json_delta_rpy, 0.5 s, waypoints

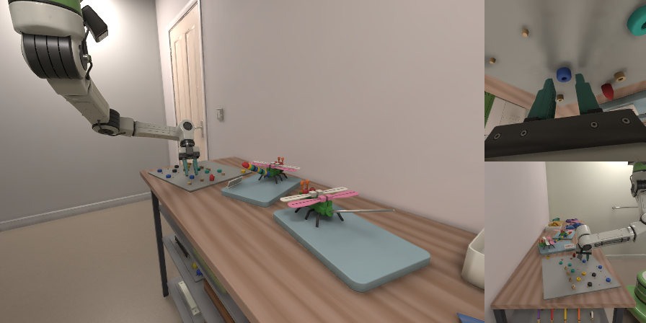R 768 53 39, -22 -41 -88, 88 -48 0, 34. Base. Camera 159 -766 325, 75 62 -23, 64 -77 -1

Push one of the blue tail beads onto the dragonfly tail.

{"arm": {"position": {"x": -0.7, "y": -0.3, "z": -8.8}, "rotation": {"roll": 0.1, "pitch": -0.1, "yaw": 0.0}, "grip": 0.27}}
